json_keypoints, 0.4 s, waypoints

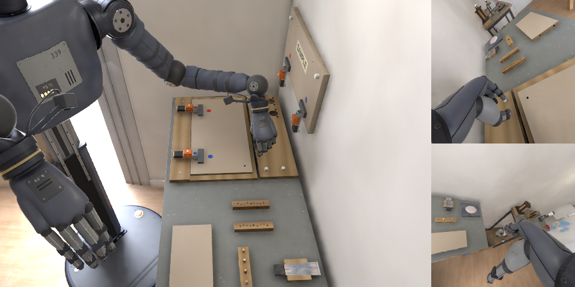R 504 -192 1302, 0 0 -100, 100 0 0, 96, tips 15 -12 123, 21 106 124, 4 106 125, -13 107 122, -28 104 102. L 464 423 945, 1 2 -100, -77 64 0, 12, tips 15 -28 124, 15 -66 126, 7 -43 74, -10 -40 66, -21 -39 59. Base. Camera 847 -263 1783, -44 53 -72, 77 63 -1
{"right": {"points": [504.0, -192.0, 1421.7, 446.0, -192.0, 1301.7, 562.0, -192.1, 1301.7], "thumb": [14.9, -12.0, 123.1], "index": [21.1, 105.6, 124.2], "middle": [3.9, 106.3, 125.3], "ring": [-12.5, 106.7, 121.6], "little": [-28.2, 104.3, 102.2]}, "left": {"points": [461.9, 420.4, 1065.2, 451.3, 433.0, 945.3, 475.8, 412.5, 945.2], "thumb": [14.8, -27.5, 124.5], "index": [15.1, -65.9, 125.6], "middle": [6.6, -43.1, 73.8], "ring": [-9.7, -40.3, 65.6], "little": [-21.4, -39.3, 59.4]}, "base": [0.0, 0.0, 0.000]}

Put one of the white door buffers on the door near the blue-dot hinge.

{"right": {"points": [504.1, -192.3, 1421.5, 446.0, -192.2, 1301.6, 562.0, -192.4, 1301.5]}, "left": {"points": [510.3, 417.7, 1042.2, 497.4, 428.0, 922.3, 522.7, 407.5, 922.2], "thumb": [14.6, -26.9, 124.8], "index": [14.9, -66.1, 125.6], "middle": [6.5, -43.1, 73.9], "ring": [-9.7, -40.3, 65.7], "little": [-21.1, -39.5, 59.3]}, "base": [-0.1, 0.0, 0.000]}
